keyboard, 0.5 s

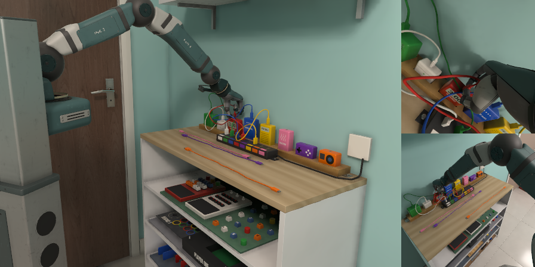R 150 284 1426, 15 99 7, 79 -16 59, 1, tips 17 35 107, 18 57 109, 6 45 63. Base. Camera 376, 0 24 97, 100 -1 0

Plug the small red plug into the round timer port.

> f8 w2 j1 x1 thumb 2 11 -11 index 2 -9 -11
